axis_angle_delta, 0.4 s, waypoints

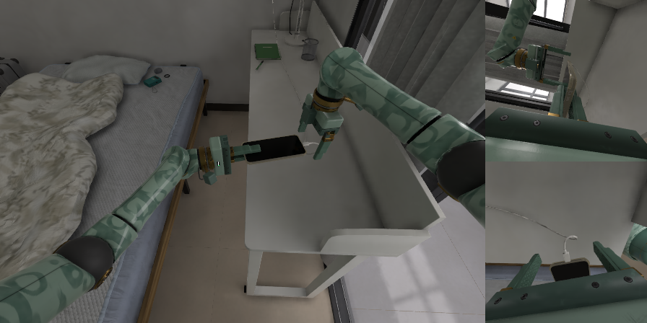R 601 -168 926, 0 7 -100, -97 -25 -1, 100. L 566 -17 915, 23 -97 1, 0 -1 -100, 10. Camera 148 3 1360, 65 3 -76, 4 -100 0

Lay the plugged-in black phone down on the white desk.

right position: -0.5 2.0 0.1; rotation: 0.97 0.23 0.00 2.8
left position: 0.0 0.0 0.1; rotation: -0.96 -0.27 -0.04 0.3; gripper: 0.0
